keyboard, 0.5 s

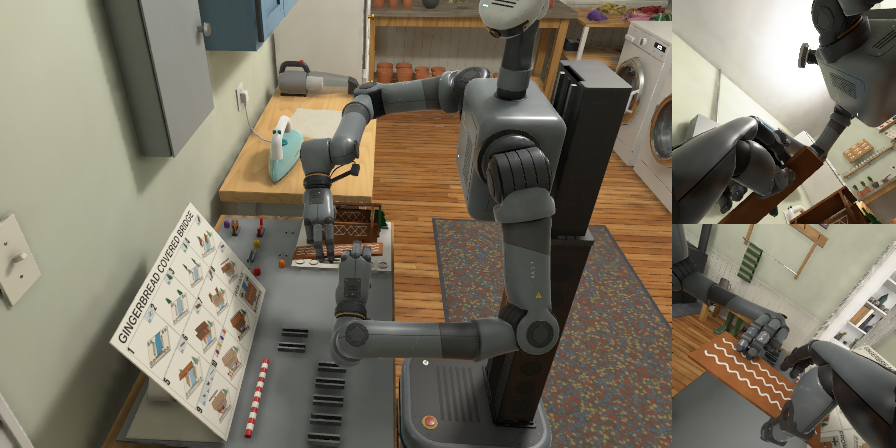R -24 681 902, 9 97 -23, -9 -22 -97, 74, tips 17 1 124, 28 92 125, 6 92 125, -13 40 66. L 53 676 870, 9 17 98, 0 99 -17, 1, tips 17 -37 123, 24 -55 124, 6 -54 124, -14 -43 57. Base. Camera 1638, 0 56 83, 100 1 0

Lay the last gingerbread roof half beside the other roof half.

R> f3 x19 thumb 0 8 0 index 0 -7 0 middle 0 -8 0 L> x1
